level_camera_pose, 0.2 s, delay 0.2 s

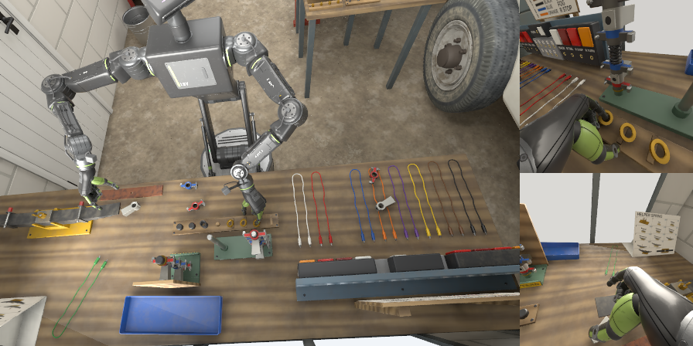R -698 959 352, 38 90 -23, -51 0 -86, 55, tips 15 -1 124, 15 95 125, 7 43 74, -10 40 66, -21 39 59. L -158 1132 303, -28 89 -36, -79 0 61, 31, tips 15 -15 124, 15 -78 125, 7 -44 74, -10 -41 66, -21 -39 59. Base. Camera 1167, -10 91 41, 99 11 0
R326740338538590477449500414055t500500500i500500500m500500500r500500500l500500500 L460783326472589464421500561031t500500500i500500500m500500500r500500500l500500500 B500500500

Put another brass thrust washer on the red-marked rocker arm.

L463783326472589464420500561032i499498500m500500499r500500499
